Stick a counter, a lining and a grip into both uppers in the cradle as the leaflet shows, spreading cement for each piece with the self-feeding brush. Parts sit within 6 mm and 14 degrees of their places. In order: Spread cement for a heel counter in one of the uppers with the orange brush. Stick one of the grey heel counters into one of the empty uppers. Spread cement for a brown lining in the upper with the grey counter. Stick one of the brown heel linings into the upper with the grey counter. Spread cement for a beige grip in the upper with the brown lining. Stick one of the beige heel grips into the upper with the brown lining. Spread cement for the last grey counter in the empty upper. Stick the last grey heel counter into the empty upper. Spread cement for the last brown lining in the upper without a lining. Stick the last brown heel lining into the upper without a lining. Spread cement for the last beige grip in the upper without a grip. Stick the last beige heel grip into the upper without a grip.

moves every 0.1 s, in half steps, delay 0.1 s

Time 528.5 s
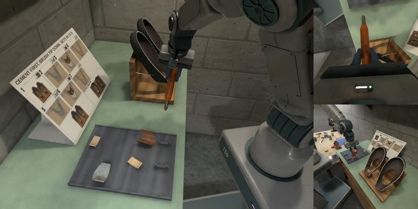C542 R515616412495599516402492517025e539514328

R483562392443496504500
R483564395443496504500e470516552
R487568397446496504500e453530548
R486570399446496504500e443540549
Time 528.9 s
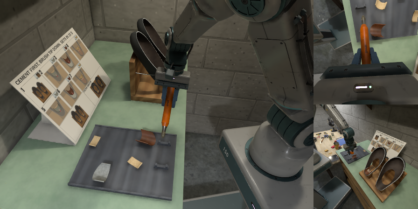C542 R512629389493597477401497516025e537515338

R489568401447496505500e438550551
R489568405446496506500e432564556
R490570414449496506500e428576559
R492570441466498502500
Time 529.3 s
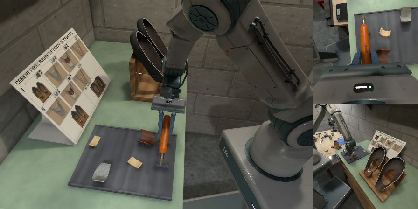C542 R509643369492581442401500514025e524525348

R496568469485500502500
R500554486
R502536497
R500520500
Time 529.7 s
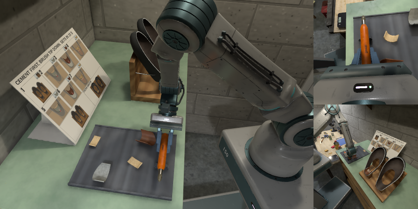C542 R509656363491574434401500513025e513538355

R500510500
hold
hold
R500502500500500500535
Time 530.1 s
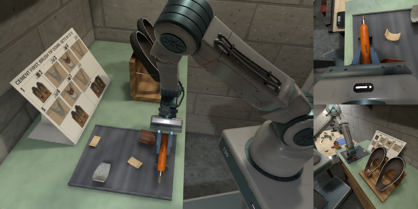C542 R509658363491574434401500513025e512540356

hold
hold
hold
R497476498
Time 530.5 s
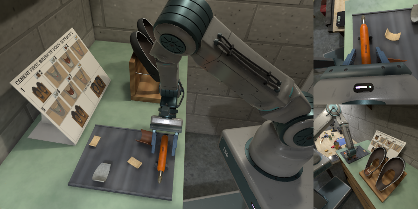C542 R509658363491574434401500513060e512540356

R490434496
R484420492512488507500e552428450
R474444488529466521500
R462472485541450528500
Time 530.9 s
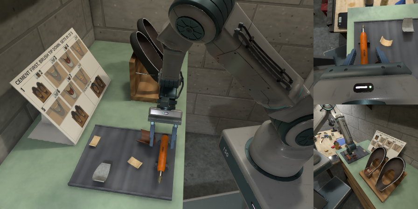C542 R506646362492578438400495507060e518531351

R453486485547444527500
R451494484547442523500
R451500481545438519500
R452506482545436514500
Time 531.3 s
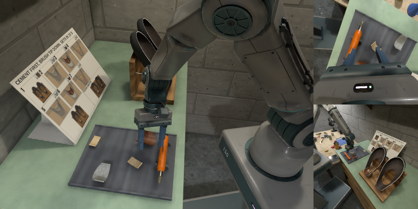C542 R497644358496593465409482462060e528521335

R453510485546436510500e512510425
R459510486539444506500e504518429
R469508490528458501500
R480506494517474499500
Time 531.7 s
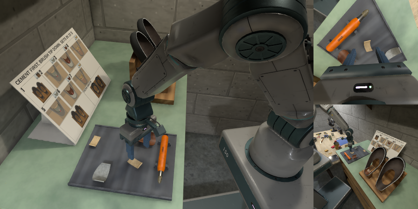C542 R487646355499600493436494423060e531523320

R489504498510486499500
R496502500504492500500
hold
R500500500
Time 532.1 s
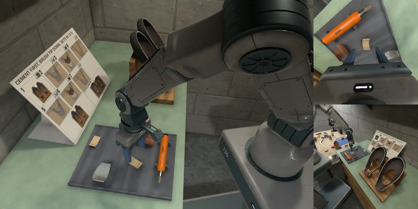C542 R485646354500600500445500417060e531525315

hold
hold
hold
R500530500500500500479
R501556498
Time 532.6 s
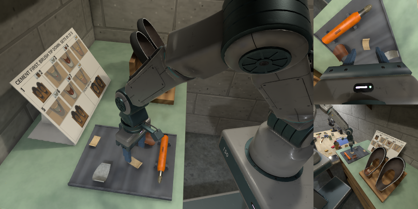C542 R485647354500600500445500417060e531525315

R498560499
R500544500
R502532501
R502526501
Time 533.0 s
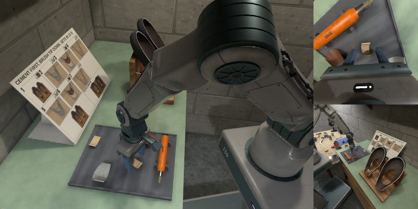C542 R485658354500600500445500417059e524530317

R500518500
R498510499
hold
hold
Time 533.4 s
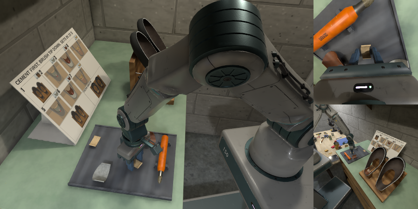C542 R485661354500600500445500417039e522533318

R500500500500500500495
hold
R502500501500500500495
hold
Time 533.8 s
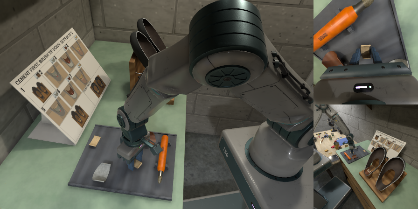C542 R485661354500600500445500417029e522533318

R500500500500500500495
hold
R500500500500500500495
hold
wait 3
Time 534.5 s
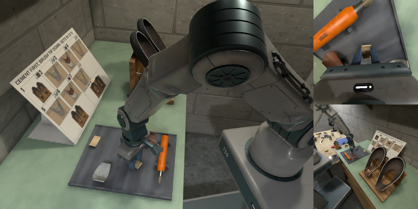C542 R485661354500600500445500417026e522532318

hold
R502454504e527480484
R504412512500502500500e551456483
R518406535500512500500e551450501
R532430565501524498500e536458522
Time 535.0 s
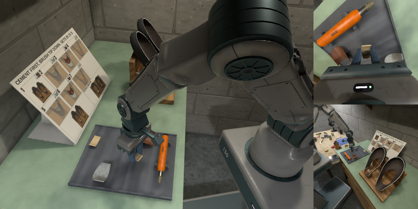C542 R486650356499600500444499417026e527528316

R541450585501530498500e521468534
R546460593500532500500e512478538
R546464595500532500500e508482540
R546466595501530498500e505486541
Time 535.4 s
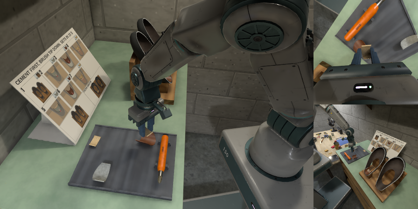C542 R496638376500600499425499434026e533520325

R545466594501530498500e501488540
R545466594500532500500e498492541
R545468597502534501500e495498542
R545470597500536500500
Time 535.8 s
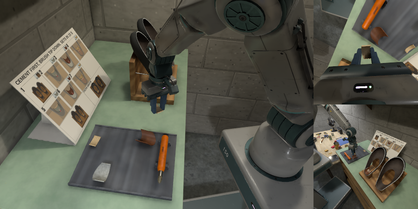C542 R506631397500600500411499454026e533518334

R544474596501534498500
R543478598501532498500
R539484600500530500500
R537490603500528500500e472524567
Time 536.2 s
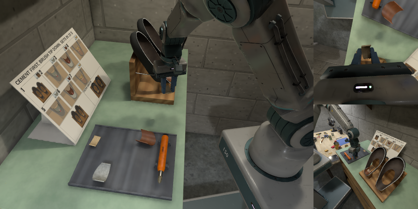C542 R514627415500600500403500474026e531519343

R533498606502528501500e467534571
R524506605502530501500
R510514605500532500500
R496522604500530500500
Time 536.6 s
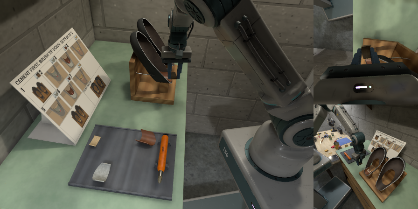C542 R520627440500600499400500499026e523529363

R488522580502524501500
R486516553502516501500
R487508528502510501500
R493506515
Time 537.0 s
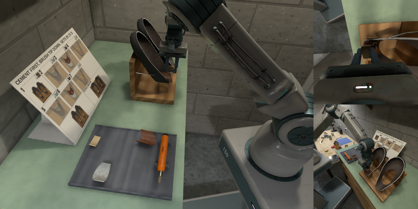C542 R517631453500600500401500512026e519537374

R497502505
R499500502
hold
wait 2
R482514503e486520500
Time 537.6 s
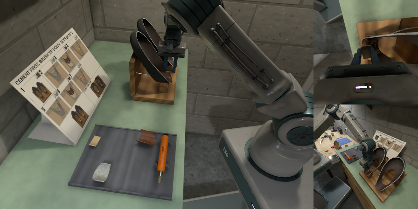C542 R517631454500600500401500513026e519537374

R464526505
R462534507
R475532506
R489528503
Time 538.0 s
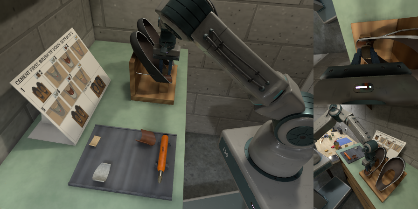C542 R511635455500600500401500512026e516542375

R493524500
R498520499
R500516500
R502512501
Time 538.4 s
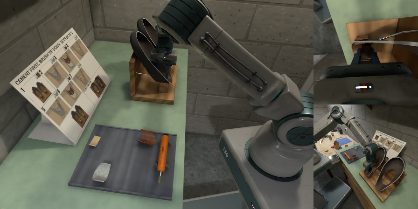C542 R509641456500600500401500513026e514545377

R500506500
hold
R500502500
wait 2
R500502500500502500524
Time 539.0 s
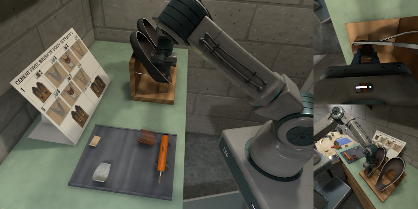C542 R509642456500600500401500513026e514546377

hold
hold
hold
R503484499
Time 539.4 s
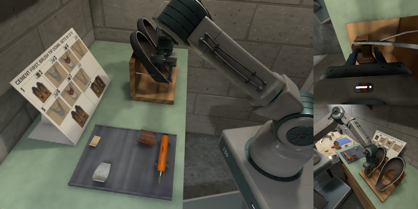C542 R509642456500600500401500514050e514546377

R504458498
R520438487
R549434467
R556440441496500500500e528440452
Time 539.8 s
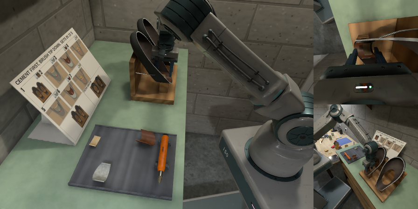C542 R511635455500600500401500514050e516541375

R536450416486500500500e526446448
R510462398478498501500e526454448
R494470390475500503500e525460449
R485478384475500503500
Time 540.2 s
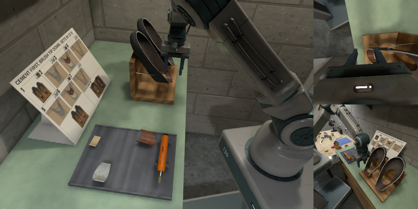C542 R519624438499600492401500513050e523529364

R481488384473500502500
R481502384473500502500
R482514385472500504500
R482524385469500504500e503494476
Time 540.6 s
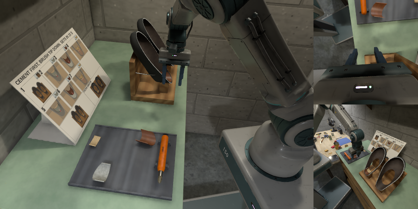C542 R516622414497596474401500513050e528522354

R482530390469500504500e495504482
R483538392470500502500e490508489
R486542394472500504500e487510494
R488546395472500504500e480516494
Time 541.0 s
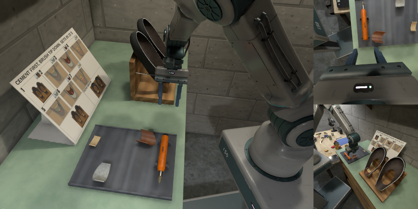C542 R512628390494588454401500513050e528522350

R487548397473502505500e474522496
R489542413477502502500e476524497
R493530436483500501500e481520497
R494518461489500503500
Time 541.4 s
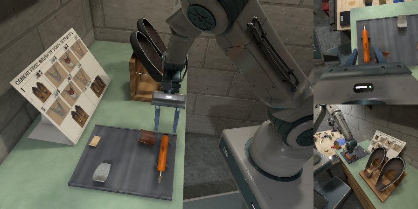C542 R509638369492578438401500513050e523526349

R498510477493500503500
R499504490
R499502497
hold
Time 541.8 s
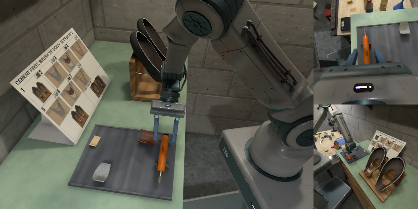C542 R509640363491574434401500513050e521528349

R500500500
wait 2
R502530501500500500496
R503560499
R503566499
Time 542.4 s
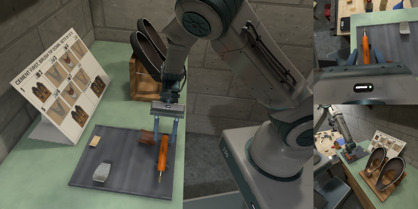C542 R509643363491575434401500513046e520529349

R502556501
R502544501e471540508
R500532500
R500520500
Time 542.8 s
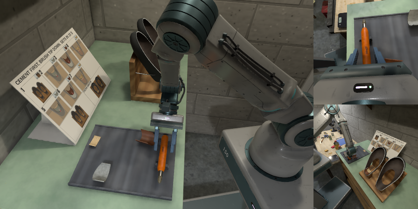C542 R509655363491574434401500513046e512539353

R502510501
hold
hold
hold
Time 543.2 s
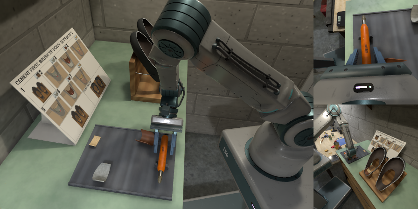C542 R509658363491574434401500513046e511542353

R500500500500500500460
R500500500500500500460
R500500500500500500462
hold
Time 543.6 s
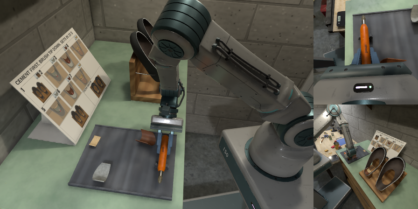C542 R509658363491574434401500513025e511542353

R501476503
R501434510
R502410530510500499500
R507414556523502498500
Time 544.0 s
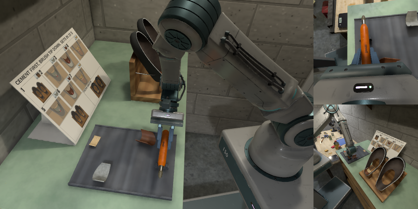C542 R509649365491575435401500513025e514537352

R507426575531502496500e553440467
R508432585535502496500e548452469
R510434589535502496500e545458474
R511436592534502498500e542464479
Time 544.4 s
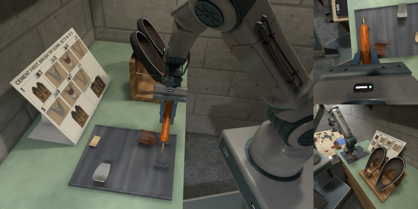C542 R511633381492588454401499515025e526523346

R509438595535502496500
R509442598537502497500
R512446602537502497500
R512452605537504497500
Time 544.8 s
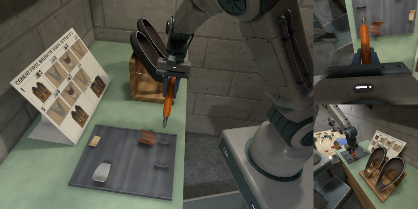C542 R514621401493597478401496516025e534516343

R513458607537504497500e494506499
R514464610537502497500e486510503
R514470613537502497500e481514512
R515476616536502499500e479516518
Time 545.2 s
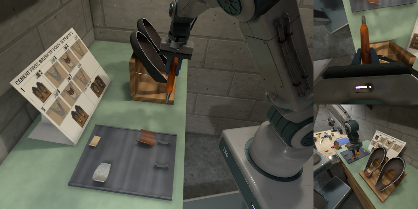C542 R517612424494600504402494517025e534516343

R515480616536502499500
R516484614536502499500
R515488616536502499500
R516488617536502499500
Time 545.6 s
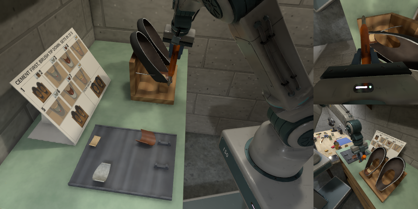C542 R520608451495594533402489517025e529521351

R516488617536504499500
R516488614538502500500e482522548
R516488614538502500500e487522551
R518486615536502499500
